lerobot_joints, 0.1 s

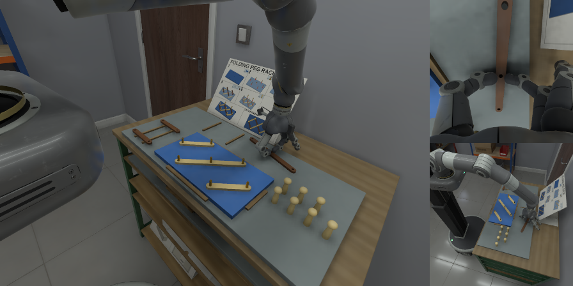R joints 24 76 25 64 -49 52 17, 735 -124 27, 3 -1 -100, 92 -38 3, 12, tips 0 -20 158, 30 112 167, 0 16 160, -30 115 166. Torso joints 925. Base. Camera 67 -306 493, 69 46 -56, 59 -80 6
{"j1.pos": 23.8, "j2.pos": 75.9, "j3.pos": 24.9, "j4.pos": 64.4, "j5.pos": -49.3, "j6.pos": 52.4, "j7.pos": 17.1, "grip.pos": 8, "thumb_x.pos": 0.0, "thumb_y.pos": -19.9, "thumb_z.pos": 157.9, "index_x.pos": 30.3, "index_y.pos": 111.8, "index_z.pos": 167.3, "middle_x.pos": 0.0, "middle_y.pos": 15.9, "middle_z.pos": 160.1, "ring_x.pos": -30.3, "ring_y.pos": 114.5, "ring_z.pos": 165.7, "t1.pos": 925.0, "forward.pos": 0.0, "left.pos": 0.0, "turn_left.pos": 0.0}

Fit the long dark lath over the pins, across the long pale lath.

{"j1.pos": 23.8, "j2.pos": 75.9, "j3.pos": 24.9, "j4.pos": 64.4, "j5.pos": -49.3, "j6.pos": 52.4, "j7.pos": 17.1, "grip.pos": 0, "thumb_x.pos": 0.0, "thumb_y.pos": -12.9, "thumb_z.pos": 154.9, "index_x.pos": 30.3, "index_y.pos": 105.8, "index_z.pos": 171.3, "middle_x.pos": 0.0, "middle_y.pos": 5.9, "middle_z.pos": 155.1, "ring_x.pos": -30.3, "ring_y.pos": 111.5, "ring_z.pos": 167.7, "t1.pos": 925.0, "forward.pos": 0.0, "left.pos": 0.0, "turn_left.pos": 0.0}
